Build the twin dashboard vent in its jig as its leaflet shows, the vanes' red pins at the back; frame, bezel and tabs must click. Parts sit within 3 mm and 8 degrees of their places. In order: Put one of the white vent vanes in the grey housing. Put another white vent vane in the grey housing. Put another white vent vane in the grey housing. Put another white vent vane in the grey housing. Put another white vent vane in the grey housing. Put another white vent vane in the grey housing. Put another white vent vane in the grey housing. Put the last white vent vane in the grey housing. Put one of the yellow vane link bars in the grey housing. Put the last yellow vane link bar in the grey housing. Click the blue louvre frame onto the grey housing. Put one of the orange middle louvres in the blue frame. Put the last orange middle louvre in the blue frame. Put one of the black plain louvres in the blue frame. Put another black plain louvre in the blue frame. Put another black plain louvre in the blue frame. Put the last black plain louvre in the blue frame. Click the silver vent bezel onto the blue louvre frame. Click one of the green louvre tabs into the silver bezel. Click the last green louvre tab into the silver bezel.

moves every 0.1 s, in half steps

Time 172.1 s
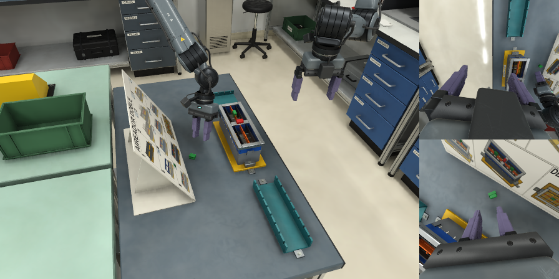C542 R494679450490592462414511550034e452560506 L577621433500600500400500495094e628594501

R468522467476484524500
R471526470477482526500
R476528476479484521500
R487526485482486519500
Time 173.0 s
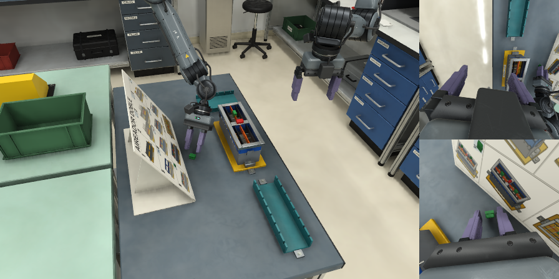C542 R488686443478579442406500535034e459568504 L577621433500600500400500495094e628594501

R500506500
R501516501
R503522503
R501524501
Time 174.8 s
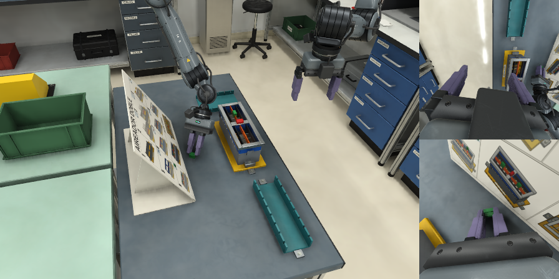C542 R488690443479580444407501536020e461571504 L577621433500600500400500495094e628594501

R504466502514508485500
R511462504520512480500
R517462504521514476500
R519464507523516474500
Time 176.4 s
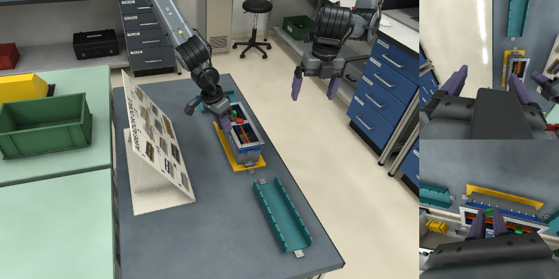C542 R518663447535594503443518580020e457560497 L577621433500600500400500495094e628594501

R544474501521514476500e511502482
R544478501521514476500
R538484501521514476500
R534492502521514476500
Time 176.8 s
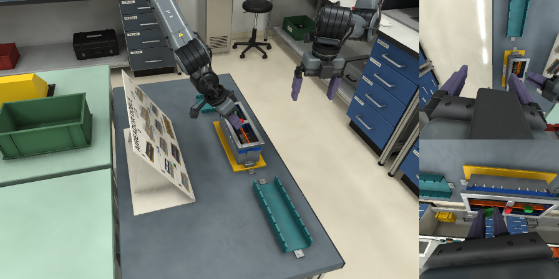C542 R526659447550586512454515588020e460561494 L577621433500600500400500495094e628595501

R530500503521516476500
R524508503521516476500
R520516501521514476500
R516520500521514476500
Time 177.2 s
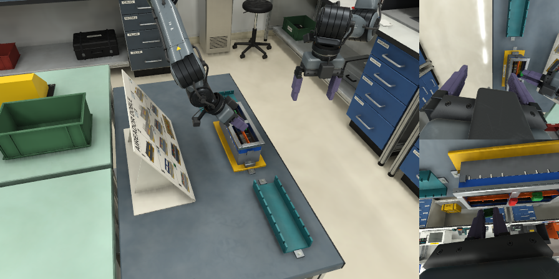C542 R532661447569570519468506595020e465566492 L577621433500600500400500495094e628595501

R511524501520512480500
R507522502514510485500
R503512500507506493500
hold
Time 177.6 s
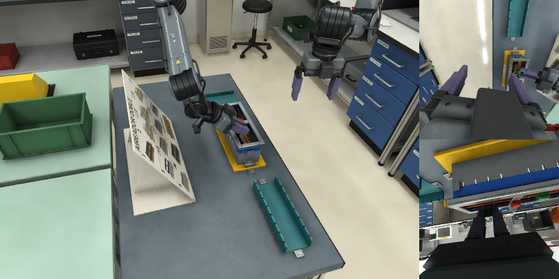C542 R534664448576562520474500597020e471571490 L577621433500600500400500495094e628595501

R499500499500500500500
hold
hold
R501510501
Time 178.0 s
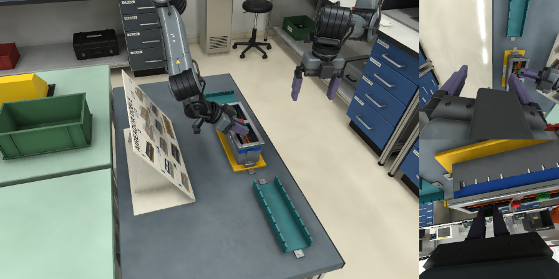C542 R534665447576562520474500597020e471571489 L577621433500600500400500495094e628595501

R500518503
R501520501
R499516499499500501500
R499514499
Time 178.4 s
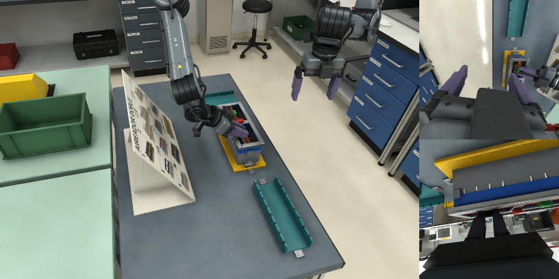C542 R534668448576562520474500597020e473573488 L577621433500600500400500495094e628595501

R500514500
R500518500
R500524503
R500524503498500504500
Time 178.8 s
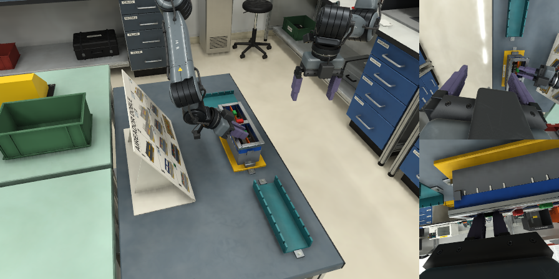C542 R534669447577560521474500596020e476573487 L577621433500600500400500495094e628594501

hold
R500516503
R500510503
R500508503
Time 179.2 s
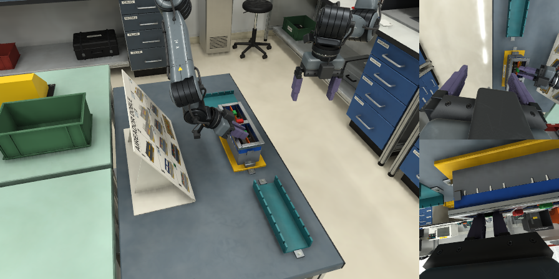C542 R534669447577561521474500596020e475573487 L577621433500600500400500495094e628595501

hold
hold
hold
R500502503
R500496503
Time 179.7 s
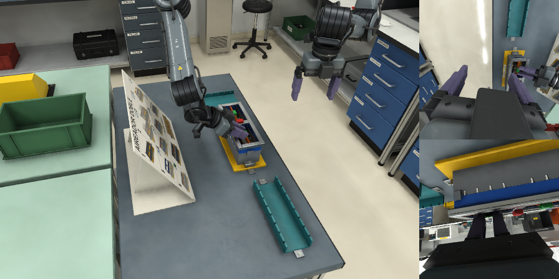C542 R534669447576562521474500596020e474573488 L577621433500600500400500495094e628595501

hold
hold
hold
R500496500500500500510
R500496500500500500509
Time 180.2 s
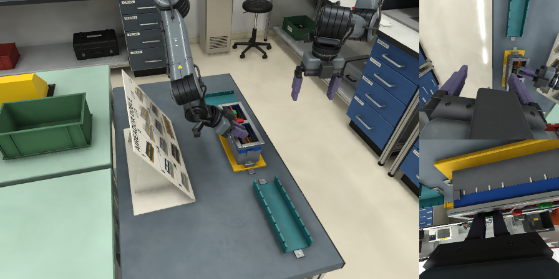C542 R533669448575563520474500597020e473573488 L577621433500600500400500495094e628595501

hold
hold
hold
R500502500
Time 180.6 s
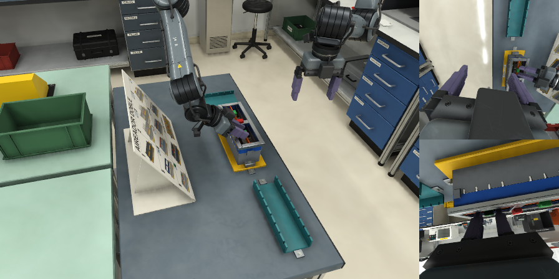C542 R533668448575562520474500597029e473572489 L577621433500600500400500495094e628594501

R501494499
R500480500
R499460501500500500540
R496438504501500499540
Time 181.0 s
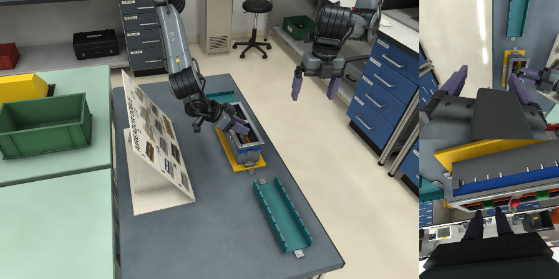C542 R534662448576562520474500597029e470571490 L577621433500600500400500495094e628595501

R493420507500500500540
R489408512500500500540
R486410518501500499540
R488420516500500497540
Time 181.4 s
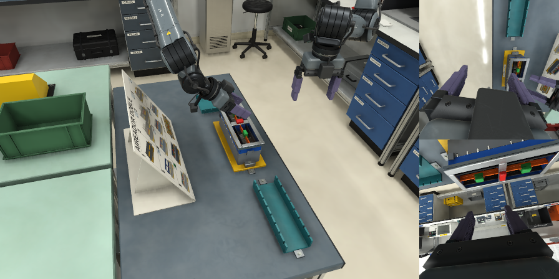C542 R531642451576562520474500597069e458562497 L577621433500600500400500495094e628595501

R492436512499500499527
R494456508
R497476505501498499500
hold
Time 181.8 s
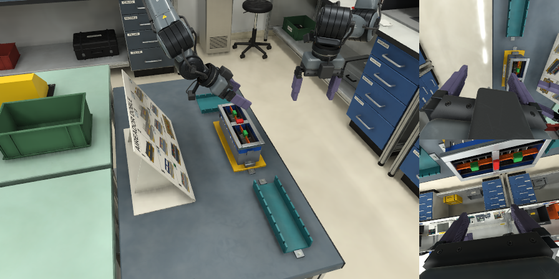C542 R530634452576562521474500596094e453557501 L577621433500600500400500495094e628595501

hold
hold
hold
hold
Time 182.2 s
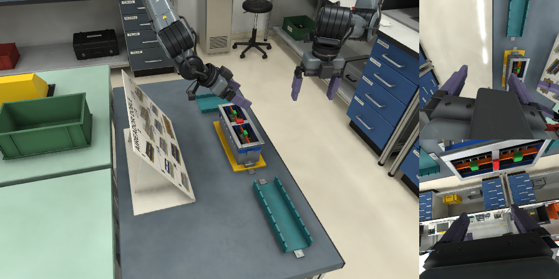C542 R530634452576562521473500596094e453557501 L577621433500600500400500495094e628595501

hold
hold
hold
hold
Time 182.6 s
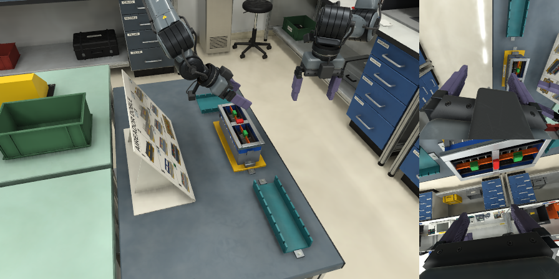C542 R530634452576562521473500596094e453557501 L577621433500600500400500495094e628595501

done
